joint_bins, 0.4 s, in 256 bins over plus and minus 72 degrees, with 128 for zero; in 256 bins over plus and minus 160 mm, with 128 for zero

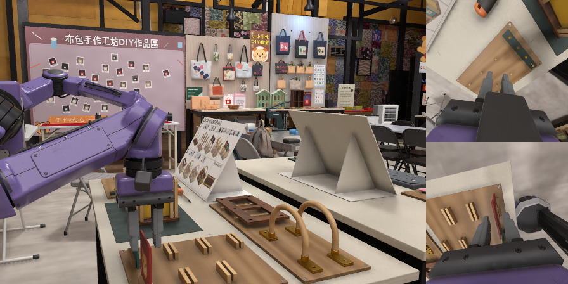R joints 139 121 54 125 -50 -142 -19, 317 -485 99, 0 0 -100, -99 11 0, 30. L joints 122 52 53 104 -47 -90 9, 503 254 118, 0 0 -100, -88 -48 0, 22. Torso joints 684. Base. Camera 143 -1082 363, 46 88 -14, 89 -46 0

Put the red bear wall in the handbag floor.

132 133 121 127 119 130 123 82 128 128 128 128 128 128 128 59 128 128 128 128
